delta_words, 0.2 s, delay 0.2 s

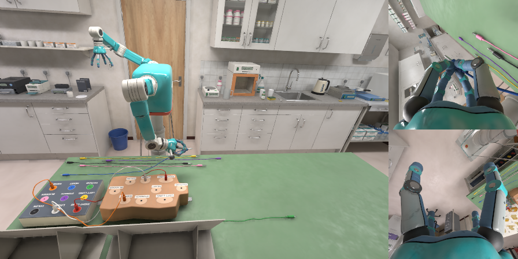R -683 229 1420, 1 100 0, 9 0 -100, 126, tips 0 -73 123, 72 0 123, 0 72 123, -72 0 123. L -27 592 877, 82 43 38, -14 80 -59, 3, tips 0 13 120, 5 0 122, 0 -4 121, -14 0 122. Base. Camera 1625, 2 47 88, 100 -5 0

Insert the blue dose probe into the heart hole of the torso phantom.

R right 0 tipaway 0t500500500m500500500 L left 61 up 40 near 38 tipaway 9 ccw 22 tipleft 14 close 3t500472477i461500453m500537455r540500459 B500500500
